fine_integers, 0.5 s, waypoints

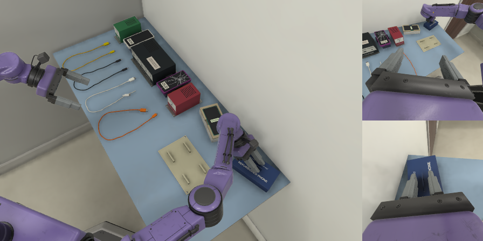R 574 -564 59, -26 -73 -63, -94 33 0, 30. L 500 76 320, 22 -84 -50, -97 -26 1, 94. Base. Camera 108 -416 1023, 49 18 -85, 34 -94 0
57360,-56409,5940,13497,-19056,6431,2972,49980,7586,32006,18205,-13844,10458,9400,0,0,0

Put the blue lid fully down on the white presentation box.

57381,-56420,6148,13495,-19066,6433,0,49983,7593,32002,18204,-13839,10457,9400,2,0,-1
